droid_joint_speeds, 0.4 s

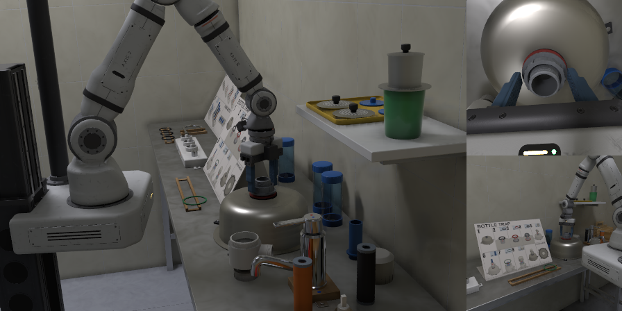R joints -10 25 124 1 31 -119, 475 75 942, -1 0 -100, 78 63 -1, 68. Torso joints 546. Base. Camera 387 -1383 1450, 1 96 -28, 100 -2 -5

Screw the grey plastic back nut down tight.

[0.00, 0.00, 0.00, 0.00, 0.00, -0.01, 0.59, 0.000, 0.000, 0.000, 0.000]
